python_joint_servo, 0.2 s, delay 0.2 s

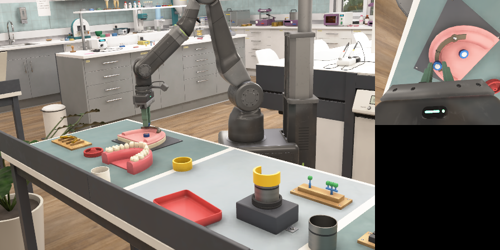R joints -13 27 103 0 50 -157, 460 25 63, 0 0 -100, 18 98 0, 23. Torso joints 433. Base. Camera 228 1702 515, 4 -96 -27, -100 -3 -5
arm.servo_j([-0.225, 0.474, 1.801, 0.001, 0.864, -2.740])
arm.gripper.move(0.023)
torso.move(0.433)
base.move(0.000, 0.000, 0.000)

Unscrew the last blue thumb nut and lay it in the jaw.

arm.servo_j([-0.226, 0.474, 1.800, 0.001, 0.867, -2.932])
arm.gripper.move(0.000)
